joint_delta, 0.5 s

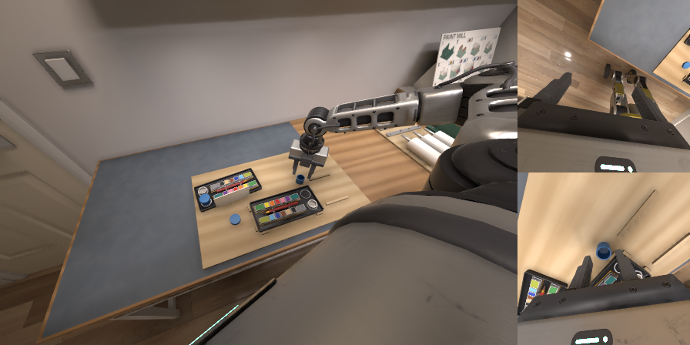R joints 73 81 -101 110 -102 65 -94, 342 -394 62, 0 0 -100, -82 -57 0, 43. L joints 103 79 -79 130 -72 107 -126, 300 300 321, 0 0 -100, 0 -100 0, 110. Torso joints 465. Base. Head -34 50. Camera 104 -43 534, 53 -36 -77, -56 -83 0

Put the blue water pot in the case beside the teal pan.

R472479488476484464507500 B500500500
